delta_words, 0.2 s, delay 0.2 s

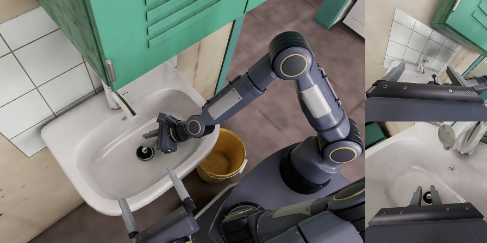R -72 939 409, -75 66 5, 6 -1 100, 22. L -40 626 163, -46 7 89, 81 -37 45, 110. Camera 1862, 5 89 46, 100 -5 0

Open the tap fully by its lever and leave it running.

R left 6 up 81 near 4 tipaway 1 cw 17 tipleft 2 close 22 L right 0 tipaway 0
